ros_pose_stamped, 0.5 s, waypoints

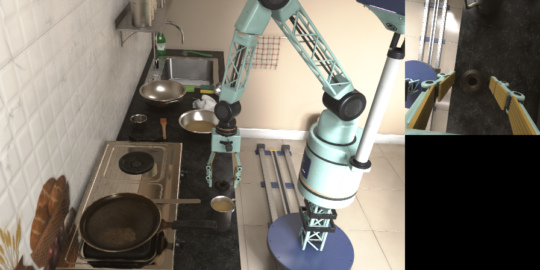R 555 223 33, 0 15 -99, 100 0 0, 95. Base. Camera 661 1488 1083, 0 -84 -54, -100 -2 4
pose: {position: {x: 0.5554, y: 0.2234, z: 0.0334}, orientation: {x: -0.705, y: -0.705, z: -0.052, w: 0.055}}
gripper: {position: 0.0951}
base: {forward: 0.0000, left: 0.0000, turn_left: 0.000}

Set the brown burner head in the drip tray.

pose: {position: {x: 0.5557, y: 0.2257, z: 0.0247}, orientation: {x: -0.705, y: -0.705, z: -0.055, w: 0.054}}
